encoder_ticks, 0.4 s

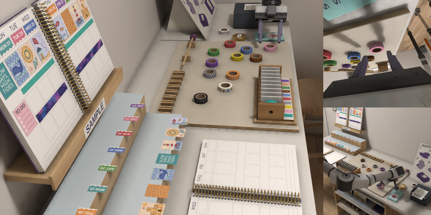R joints 86 79 -96 78 -59 95 -108, 625 -278 51, -11 67 -74, -99 -16 0, 54. Torso joints 646. Camera 442 1105 647, 35 -77 -53, -93 -37 -8
3025,2942,958,2931,1373,3128,824,54,646

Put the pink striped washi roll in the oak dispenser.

3023,2934,951,2923,1364,3123,815,54,646
